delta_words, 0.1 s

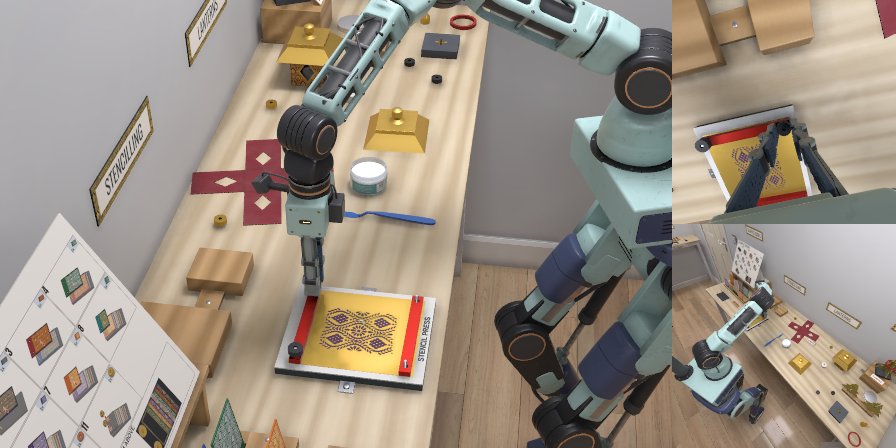R -64 1103 1234, 0 100 0, 15 0 99, 23. Base. Camera 1157, -2 63 78, 100 3 0

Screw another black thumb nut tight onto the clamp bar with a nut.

R down 2 cw 30 close 6 B500500500
